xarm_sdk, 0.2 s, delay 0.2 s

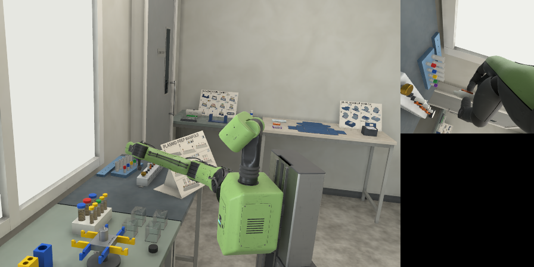R 399 -772 214, -46 -82 -34, 86 -51 7, 6, tips 18 31 107, 18 62 108, 6 44 68, -10 42 60. Base. Camera 415 1047 803, -18 -95 -25, -98 17 6
arm.set_servo_cartesian([399.5, -772.1, 213.6, 168.5, 69.7, 48.7])
arm.set_gripper_position(57)
arm.move_thumb(18.2, 31.2, 106.7)
arm.move_index(17.8, 61.7, 108.2)
arm.move_middle(6.4, 43.6, 67.6)
arm.move_ring(-10.3, 41.7, 59.9)
base.move(0.0, 0.0, 0.0)

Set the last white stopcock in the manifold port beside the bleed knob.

arm.set_servo_cartesian([399.9, -771.9, 175.3, 168.3, 69.7, 48.4])
arm.set_gripper_position(36)
arm.move_thumb(18.0, 32.1, 106.4)
arm.move_index(17.9, 58.7, 106.7)
arm.move_middle(6.4, 43.6, 67.3)
arm.move_ring(-10.3, 41.6, 59.2)
